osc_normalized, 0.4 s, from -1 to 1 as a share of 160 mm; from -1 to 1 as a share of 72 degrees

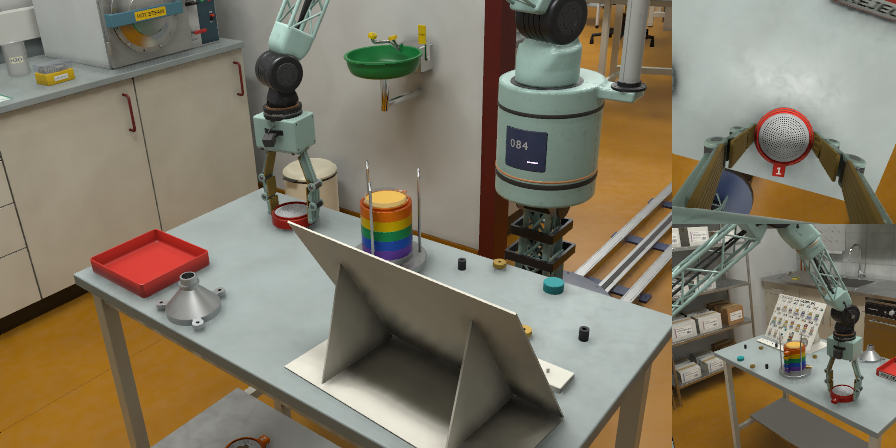R 792 -269 35, 0 0 -100, 15 -99 0, 107. Base. Camera 1877 890 756, -66 -62 -44, -66 75 -6

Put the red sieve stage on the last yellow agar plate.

[0.006, 0.057, 0.455, 0.000, 0.000, 0.000, -0.15, 0.000, 0.000, 0.000]
